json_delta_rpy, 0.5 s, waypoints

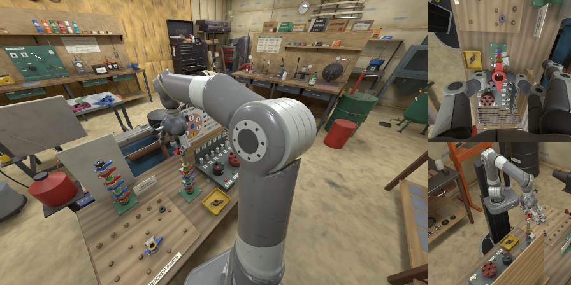R 548 61 358, 3 2 -100, 92 38 4, 27, tips 0 -28 176, 30 95 176, 0 22 178, -30 94 176. Camera 20 121 770, 73 -33 -60, -41 -91 0

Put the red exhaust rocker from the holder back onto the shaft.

{"arm": {"position": {"x": 13.4, "y": -19.7, "z": -4.1}, "rotation": {"roll": -0.2, "pitch": -0.2, "yaw": 0.0}, "grip": 0.08, "thumb": {"thumb_x": 0.0, "thumb_y": 7.7, "thumb_z": -2.1}, "index": {"index_x": 0.0, "index_y": -0.1, "index_z": 0.1}, "middle": {"middle_x": 0.0, "middle_y": -11.8, "middle_z": -3.8}, "ring": {"ring_x": 0.0, "ring_y": 0.1, "ring_z": -0.1}}}
